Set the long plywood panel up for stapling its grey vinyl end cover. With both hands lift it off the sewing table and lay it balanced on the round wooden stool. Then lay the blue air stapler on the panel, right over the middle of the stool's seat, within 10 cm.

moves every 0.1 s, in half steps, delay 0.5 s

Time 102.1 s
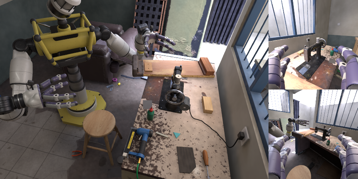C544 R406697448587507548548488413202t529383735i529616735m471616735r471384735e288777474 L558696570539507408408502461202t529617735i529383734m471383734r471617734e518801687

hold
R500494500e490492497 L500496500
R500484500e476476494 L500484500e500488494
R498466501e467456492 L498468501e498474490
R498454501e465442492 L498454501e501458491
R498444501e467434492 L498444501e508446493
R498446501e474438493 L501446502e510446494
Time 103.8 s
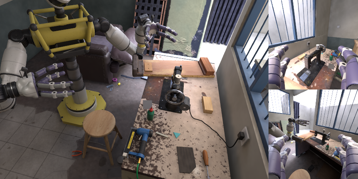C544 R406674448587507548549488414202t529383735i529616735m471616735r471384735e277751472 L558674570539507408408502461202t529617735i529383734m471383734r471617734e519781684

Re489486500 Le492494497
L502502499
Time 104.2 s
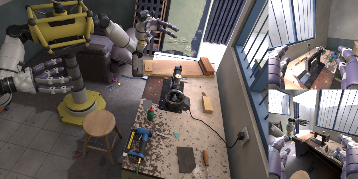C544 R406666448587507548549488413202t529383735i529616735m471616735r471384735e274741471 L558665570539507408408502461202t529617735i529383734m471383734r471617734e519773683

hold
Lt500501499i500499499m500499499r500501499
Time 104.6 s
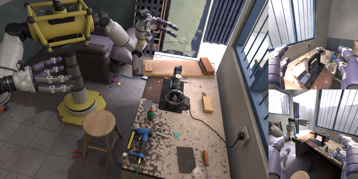C544 R406665448587507548549488413202t529383735i529616735m471616735r471384735e272737471 L558664570539507408408502461202t529617735i529383734m471383734r471617734e517770682

Lt500525481i500473483m500473483r500527483
Lt500523482i500477484m500477484r500523484
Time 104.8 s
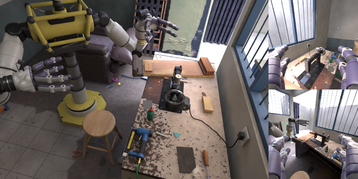C544 R406664448587507548548488413202t529383735i529616735m471616735r471384735e272737471 L558664570539507408408502461202t529617735i529383734m471383734r471617734e517770682

hold
Lt500505495
Lt500499499
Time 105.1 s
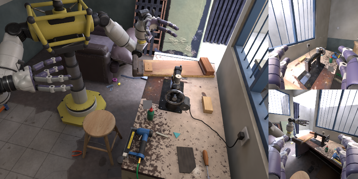C544 R406664448587507548548488413202t529383735i529616735m471616735r471384735e272737471 L558664570539507408408502461202t529619733i529381733m471381733r471619733e517770682

hold
R506504509503500501500t500511500i500490500m500490500r500510500 L510506498504502499500
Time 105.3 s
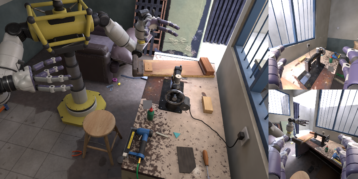C544 R406664448587507548548488413202t529383735i529616735m471616735r471384735e272737471 L558664570539507408408502461202t529636723i529366725m471366725r471634725e517770682

R516514524505502502500t500512500i500488500m500488500r500512500 L531518497509506494500
R529528542512504504500t500511500i500489500m500489500r500511500 L556534489517512489500
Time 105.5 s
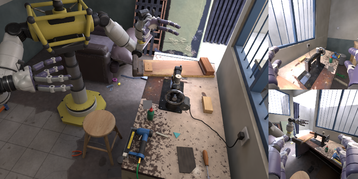C544 R406664448587507548548488413202t529383735i529616735m471616735r471384735e272737471 L558664570539507408408502461202t529648712i529354716m471354716r471646716e517770682

R540540559517504506500t500507499i500490499m500490499r500510499 L575546477522518485500
R545546571522506506500t500505500i500489500m500489500r500511500 L589550463526520483500
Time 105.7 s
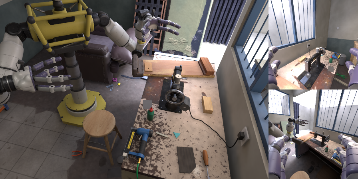C544 R406664448587507548548488413202t529383735i529616735m471616735r471384735e272737471 L558664570539507408408502461202t529648711i529352715m471352715r471648715e517770682

R549550575522506506500t500505500i500489500m500489500r500511500 L594552455528520483500
R547550576524506506500t500506500i500488500m500488500r500512500 L591548452529520482500
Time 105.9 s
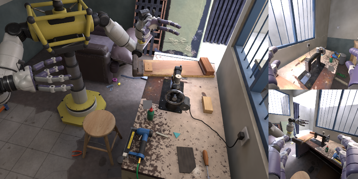C544 R406665449587507548548489413195t529390735i529611735m471611735r471389735e272737472 L560665569538508408408504462202t529647711i529352715m471352715r471648715e517770683

R546550574524506508500t500508500i500489500m500489500r500511500 L589544452529518482500
R549550575526506507500t500508500i500489500m500489500r500511500 L588540455528516483500
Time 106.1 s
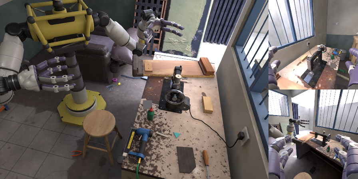C544 R410668454588507547547494412182t529396735i529604735m471604735r471396735e271740473 L566669568534513407406510467202t529647711i529352715m471352715r471648715e519768685

R548550578526506507500t500508500i500495500m500495500r500505500 L587538459527516481500
R550550577527506509500t500509500i500496500m500496500r500504500 L584536463527516481500
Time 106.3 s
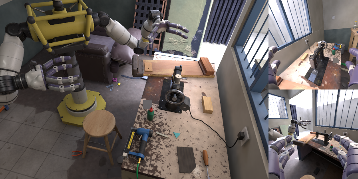C544 R415673461589506545545502411171t529400735i529596735m471596735r471404735e271745476 L575674564527520406405519477202t529647711i529352715m471352715r471648715e522764689

R546548574527506509500t500509500 L580532469527514481500
R548548578527506509500t500502500i500490500m500490500r500510500e510542537 L578528474529514480500
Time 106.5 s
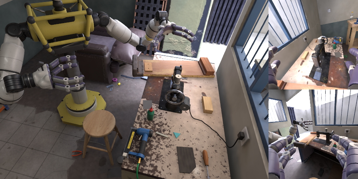C544 R420678469590505543542511410160t529404735i529589735m471589735r471411735e270751480 L584680559520529406405528488202t529647711i529352715m471352715r471648715e528756691

R547548576527506509500t500501500i500499500m500499500r500501500 L574528480527514481500
R545546571527506509500t500505500i500492500m500492500r500508500 L570522486525514482500e538398492
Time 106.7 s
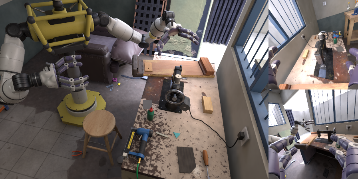C544 R425683477591504541540521411148t529409735i529583735m471583735r471417735e269755483 L593684554515537408406534498202t529647711i529352715m471352715r471648715e535747692

R536538559522506506500t500503500i500504500m500504500r500496500 L557520493521510483500e528420489
R530532549517504506500 L546514497518508485500e519442484
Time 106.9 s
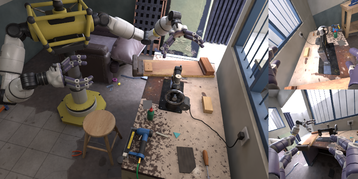C544 R430688484592503539536531412141t529415735i529582735m471582735r471418735e269760486 L601688551511545411409540509202t529647711i529352715m471352715r471648715e541737693

R529530547517504506500 L542514497516508487500e515452479
R531530546517504506500 L543514500516508487500
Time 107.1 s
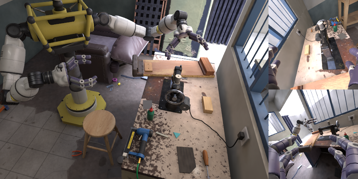C544 R435693492593503537533540415134t529417735i529577735m471577735r471423735e269763490 L608692548508553416413545520202t529647711i529352715m471352715r471648715e546726692

R531532552518506508500 L543514505518508486500
R534534553520506507500 L543516505520510486500
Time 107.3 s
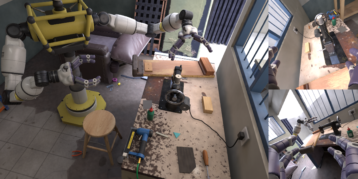C544 R439697499594502535530549418130t529420735i529576735m471576735r471425735e271767494 L615695547505560420417547530202t529647711i529352715m471352715r471648715e550715691

R537536556523506508500 L546518508521512483500
R543544565525506509500 L550520513525514482500
